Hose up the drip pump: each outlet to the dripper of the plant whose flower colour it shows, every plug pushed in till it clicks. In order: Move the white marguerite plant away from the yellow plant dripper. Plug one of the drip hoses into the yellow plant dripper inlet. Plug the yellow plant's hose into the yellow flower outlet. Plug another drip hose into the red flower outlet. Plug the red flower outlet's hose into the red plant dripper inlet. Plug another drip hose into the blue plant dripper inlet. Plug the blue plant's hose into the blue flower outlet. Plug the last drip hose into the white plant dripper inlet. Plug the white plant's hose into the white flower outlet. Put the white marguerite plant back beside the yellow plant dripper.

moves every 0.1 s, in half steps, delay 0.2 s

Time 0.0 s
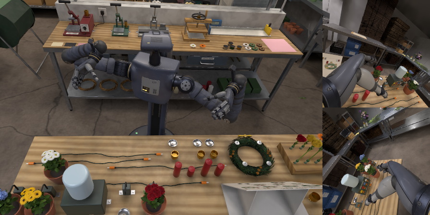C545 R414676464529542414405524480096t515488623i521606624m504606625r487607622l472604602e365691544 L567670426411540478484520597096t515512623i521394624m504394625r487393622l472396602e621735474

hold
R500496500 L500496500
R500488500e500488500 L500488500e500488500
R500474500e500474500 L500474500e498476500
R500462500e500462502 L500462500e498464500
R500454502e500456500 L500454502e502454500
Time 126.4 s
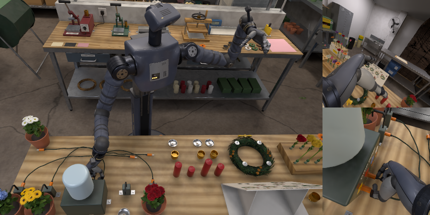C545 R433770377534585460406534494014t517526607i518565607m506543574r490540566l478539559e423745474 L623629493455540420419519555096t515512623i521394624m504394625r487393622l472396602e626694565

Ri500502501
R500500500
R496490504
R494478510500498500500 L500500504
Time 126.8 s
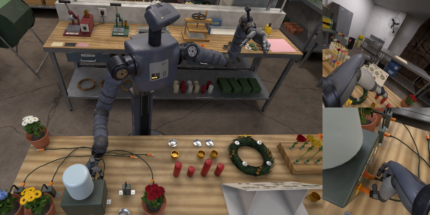C545 R432769378534585460406534493016t518525607i518569607m506543574r490540566l478539559e422745474 L623629493455540420419519556096t515512623i521394624m504394625r487393622l472396602e626694565

R498474520500492500500
R504476526498484502500 L500500502
R514486528498476502500
R520494528498472504500
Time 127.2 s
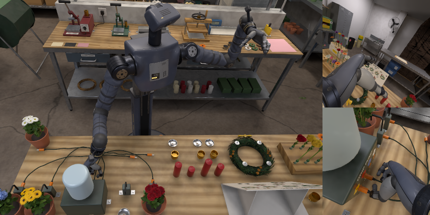C545 R431765381535585461407534490016t518525607i518569608m506543574r490540566l478539559e420744477 L623629493455540420419520556096t515512623i521394624m504394625r487393622l472396602e626694565

R526500530498468504500
R528502532496464504500
R530504532496464502500e470488538
R530504530496464502500e468484536
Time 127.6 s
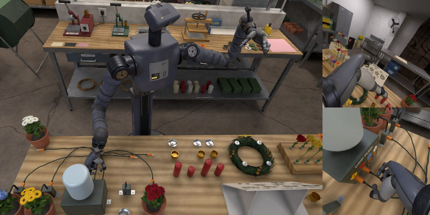C545 R436764387541586468410531469016t518525607i518569608m506543574r490540566l478539559e415743485 L623629493455540420419519556096t515512623i521394624m504394625r487393622l472396602e626694565

R530504530496464504500
R528504530496464504500
R530504530496464502500
R530504530496464502500
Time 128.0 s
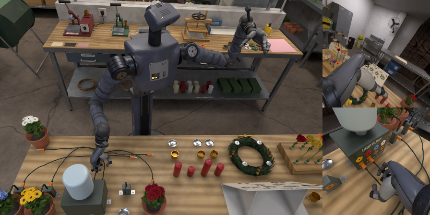C545 R443765395546586478423527442016t518525607i518569608m506543574r490540566l478539559e409739492 L623629493455540420419520556096t515512623i521394624m504394625r487393622l472396602e626694565

R530504530494464500500
R530504530494464500500
R530504530494464500500
R530504530496464502500e466472514
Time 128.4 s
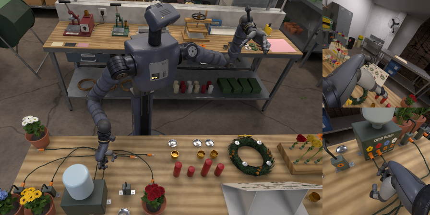C545 R450766402550586488441523423016t518525607i518569608m506543574r490540566l478539559e404735498 L623629493455540420419520556096t515512623i521394624m504394625r487393622l472396602e626694565

R528504530496464502500e466470510
R530504530494464500500e468472508
R530504530494466498500
R530502528496466498500
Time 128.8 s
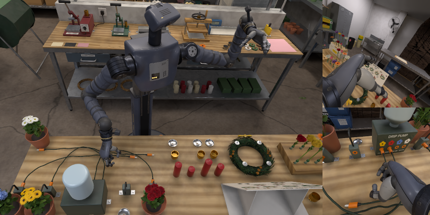C545 R457767409551586498464520409016t518525607i518569608m506543574r490540566l478539559e397729500 L623629493455540420419520556096t515512623i521394624m504394625r487393622l472396602e626694565

R528504526496468500500
R524504524496470500500
R520502522496474498500
R518502518496478498500
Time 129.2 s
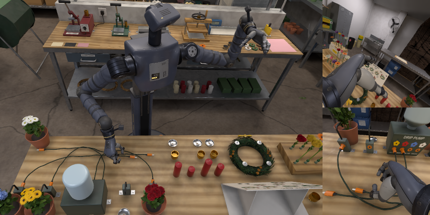C545 R462767415550586507484517403016t518525607i518569608m506543574r490540566l478539559e391724500 L623629493455540420419520556096t515512623i521394624m504394625r487393622l472396602e626694565

R516502516498482498500
R514502512498484498500
R510502510498488500500
R506502508500492500500
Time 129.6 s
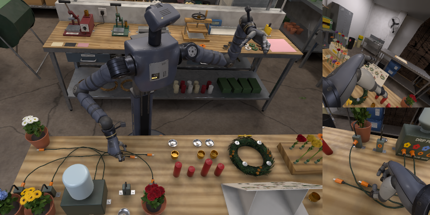C545 R466768419550586513501514401016t518525607i518569608m506543574r490540566l478539559e388721498 L623629493455540420419520556096t515512623i521394624m504394625r487393622l472396602e626694565

R504500504
R502500500500498500500
R500500500
hold
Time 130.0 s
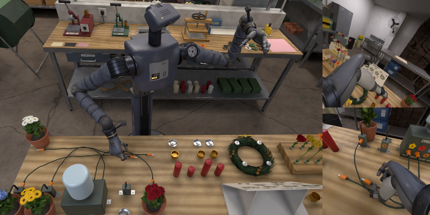C545 R467768420549586515505514401016t518525607i518569608m506543574r490540566l478539559e388720497 L623629493455540420419520556096t515512623i521394624m504394625r487393622l472396602e626694565

hold
hold
R506510498502502500500
R514522498504504502500
R520532498506504502500
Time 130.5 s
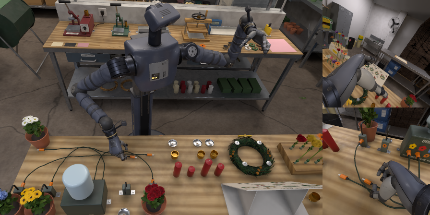C545 R467768420549586515505514401016t518525607i518569608m506543574r490540566l478539559e388721497 L623629493455540420419520556096t515512623i521394624m504394625r487393622l472396602e626694565

R522538500506504502500
R520536500
R516528502502502500500
R512522504502500500500
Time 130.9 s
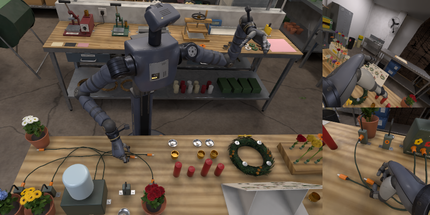C545 R472776420548586517502518402016t518525607i518569608m506543574r490540566l478539559e393727496 L623629493455540420419519556096t515512623i521394624m504394625r487393622l472396602e626694565

R508516504
R504508502
hold
hold
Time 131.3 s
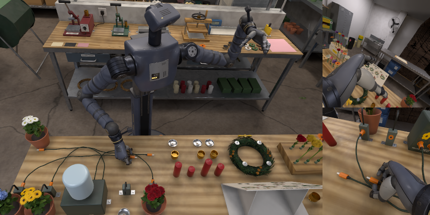C545 R474780421548586518502519402016t518525607i518569608m506543574r490540566l478539559e395729496 L623629493455540420419520556096t515512623i521394624m504394625r487393622l472396602e626694565

R502500500t500505500i500496500
R504500500i500495500
Ri500495500
R502500500i500495500
Ri501495500
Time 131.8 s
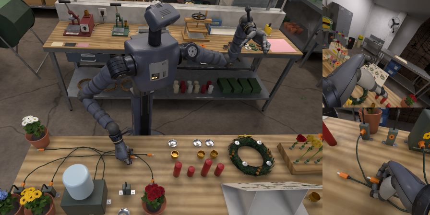C545 R474780420548586518502519402010t518529607i518565608m506543574r490540566l478539559e396729496 L623629493455540420419520556096t515512623i521394624m504394625r487393622l472396602e626694565

Rt500501499i501495500
Rt500503500i501495500
R500498500t500504500i500495500
R500488500t500504500i500495500
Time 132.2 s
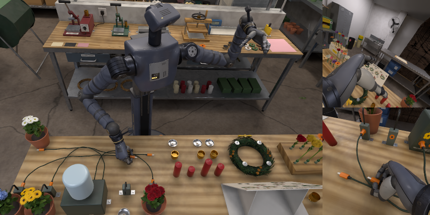C545 R475780420548586518502519402005t518531606i519559608m506543574r490540566l478539559e396729496 L623629493455540420419520556096t515512623i521394624m504394625r487393622l472396602e626694565

R498478500500502500500t501505497i501494497
R490470496502508500500t502516491i503485490m500500497r500500498l501500498
R482468492504516502500t503525483i505477482r500500497
R476466486506522500500t504527481i506476480m500500497l501500497
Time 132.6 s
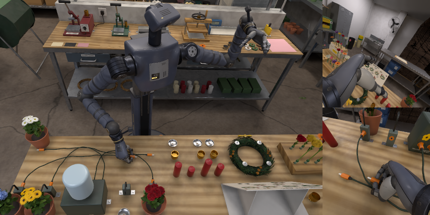C545 R474777420549586517501519402004t517532607i518558609m506543574r490540566l478539559e395729496 L623629493455540420419519556096t515512623i521394624m504394625r487393622l472396602e626694565

R472466484508526500500t504528480i505475479m500500497r500500497
R466466482510532500500t504527481i505476481m500500497r500500497l501500498
R462464478510534500500t504523484i505479485m500500497l500500498e506506496
R460466476510534500500t503519488i503483489m500500497r500500497l500500498e504504492
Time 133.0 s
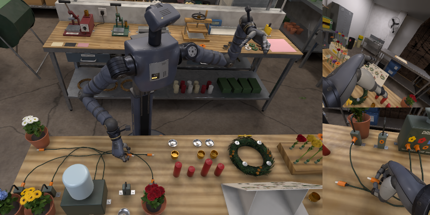C545 R469769417551585513484524404003t517532608i519558608m506543570r490540562l479539556e397730497 L623629493455540420419520556096t515512623i521394624m504394625r487393622l472396602e626694565

R460472476510534500500t503515490i503486492m500500497l500500498
R458480474510536498500m500500497r500501497l500501498
R456484474508534498500m500500497r500501497l500501498
R454490472508534498500t501515491l500501498
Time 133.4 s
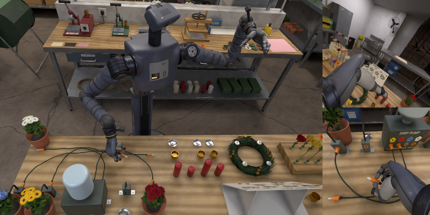C545 R459762411554584504457532416003t518532608i518558609m506543566r490540559l479540553e398731496 L623629493455540420419520556096t515512623i521394624m504394625r487393622l472396602e626694565

R452494472510536498500
R450498472510536496500m500501499r499501499l500501499
R450500470508534496500
R450500470508534496500e506506484
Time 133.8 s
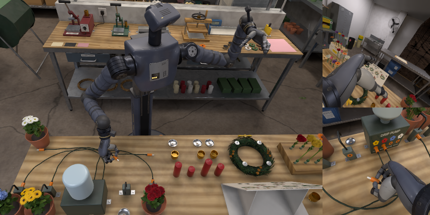C545 R449760405556582495438539432003t518532607i518558609m506544564r490541557l478541552e401734494 L623629493455540420419520556096t515512623i521394624m504394625r487393622l472396602e626694565

R450502470508534494500t500514492m500501499r500502499e506506482
R452504472506534494500e510508484
R452508472506536494500
R454510472506536494500
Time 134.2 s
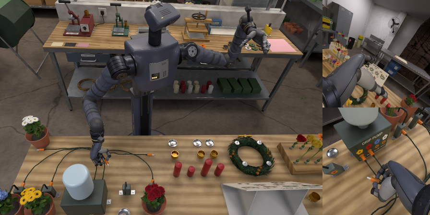C545 R438761398558580485425545452004t518532607i518558609m506545562r490542556l478541551e403735490 L623629493455540420419520556096t515512623i521394624m504394625r487393622l472396602e626694565

R456516474506534494500
R458518476506530494500
R462518478504528494500
R468518482502526494500
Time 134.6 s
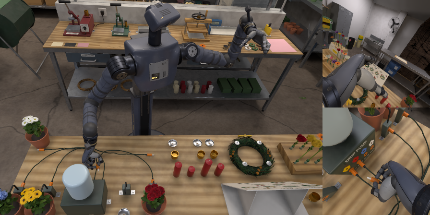C545 R429764392557578475418551474004t518532607i518558609m506545562r490543556l478541551e406738487 L623629493455540420419519556096t515512623i521394624m504394625r487393622l472396602e626694565

R474516484502522494500
R478514486502518496500
R482512490502516498500
R486508492502512498500
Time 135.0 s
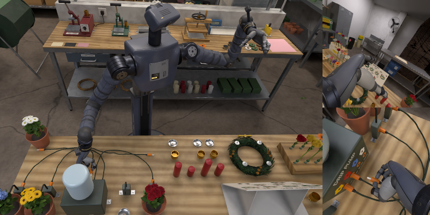C545 R423767388555577467417555487004t518532607i518558609m506545562r490543556l478541551e409739484 L623629493455540420419520556096t515512623i521394624m504394625r487393622l472396602e626694565

R488506494502508498500
hold
hold
hold
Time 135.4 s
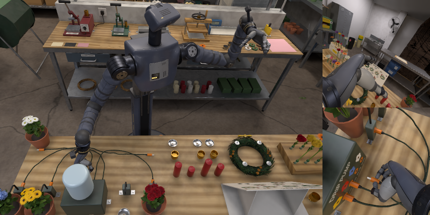C545 R420769386554576464417556495004t518532607i518558609m506545562r490543556l478541551e410740483 L623629493455540420419520556096t515512623i521394624m504394625r487393622l472396602e626694565

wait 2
R500500492496500504500
R498500486494500508500e494496496
R498502480494500510500
R498502478494498510500
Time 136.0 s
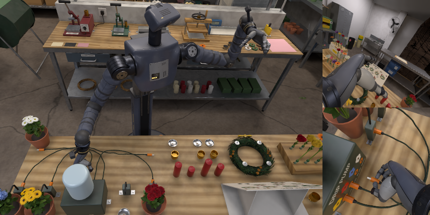C545 R420769385552577462416553494004t518532607i518558609m506545562r490543556l478541551e410740483 L623629493455540420419520556096t515512623i521394624m504394625r487393622l472396602e626694565

R500500476494498508500
R500500478496500508500
R500500482
R500500484498500502500
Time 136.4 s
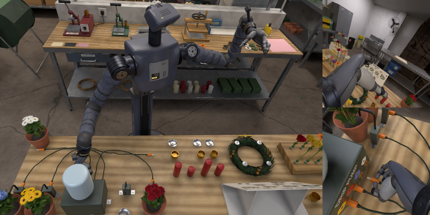C545 R420769380547579460412548491004t518532607i518558609m506545562r490543556l478541551e410739480 L623629493455540420419520556096t515512623i521394624m504394625r487393622l472396602e626694565

R502500486
R500500488
R500500488
R502500488
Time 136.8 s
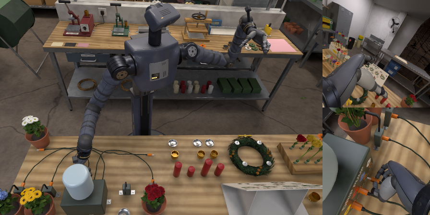C545 R420769377546579459412547491004t518532607i518558609m506545562r490543556l478541551e410739477 L623629493455540420419520556096t515512623i521394624m504394625r487393622l472396602e626694565

R502498486
R502498486t499514492i503485490
R506496482t500515491i504484489
R506496480t501518489i504481487
